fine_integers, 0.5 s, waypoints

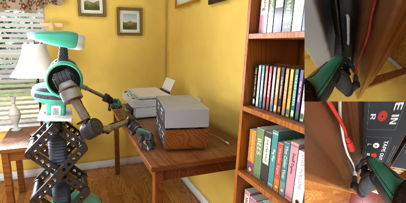R 481 -273 763, -16 -75 -64, 98 -21 -1, 0, tips 18 36 106, 19 58 107, 6 44 68, -9 40 60, -21 40 54. L 476 701 782, 4 76 -65, -100 4 -2, 1, tips 17 -34 106, 18 -57 108, 6 -43 66, -9 -40 59, -21 -40 53. Base. Camera 47 -1669 1380, 30 93 -22, 95 -31 0
48058,-27301,76289,18950,15418,-8967,35,1783,3560,10551,1904,5834,10741,636,4356,6754,-942,4013,6005,-2066,4023,5431,47572,70148,78170,-16722,17206,7487,82,1739,-3409,10638,1842,-5651,10817,636,-4333,6574,-940,-3991,5850,-2100,-3982,5320,0,0,0

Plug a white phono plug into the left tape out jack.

47944,-27209,77366,19046,16977,-8499,0,1843,4102,10277,1979,5052,10466,638,4459,6304,-1018,4139,5638,-2095,4066,5137,46748,69259,88112,-16445,16807,7871,0,1811,-4104,10344,1945,-5005,10479,637,-4433,6328,-1019,-4177,5632,-2136,-4144,5101,2,-1,1
